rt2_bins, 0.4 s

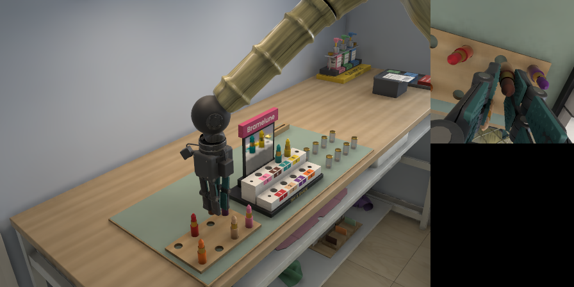R 678 89 943, 0 0 -100, 0 -100 0, 18. Base. Camera 82 685 1519, 63 -64 -44, -73 -68 -5

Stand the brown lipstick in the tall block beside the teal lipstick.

0 126 81 173 128 128 128 255 128 128 128
